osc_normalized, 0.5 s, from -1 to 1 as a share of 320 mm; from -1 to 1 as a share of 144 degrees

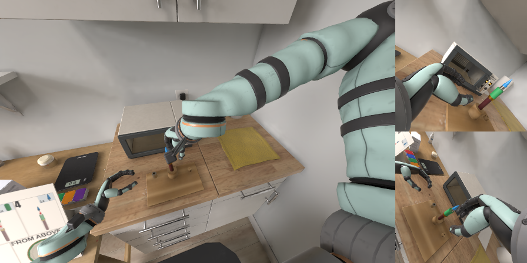R 376 -50 364, 0 -1 -100, 92 38 0, 29, tips 13 18 104, 20 60 105, 6 60 105. L 402 108 250, 26 -96 -7, -97 -26 0, 33, tips 13 -16 105, 17 -62 106, 4 -62 106. Base. Camera 113 -26 673, 71 -24 -66, -30 -95 2

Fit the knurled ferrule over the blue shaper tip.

[0.078, 0.172, -0.297, 0.003, -0.011, -0.059, 0.26, 0.000, 0.000, 0.000, 0.000, 0.000, 0.000, 0.000, 0.000, 0.000, 0.000, 0.003, -0.001, 0.000, 0.000, 0.000, 0.19, 0.000, 0.000, 0.000, 0.000, 0.000, 0.000, 0.000, 0.000, 0.000, 0.000, 0.000, 0.000]
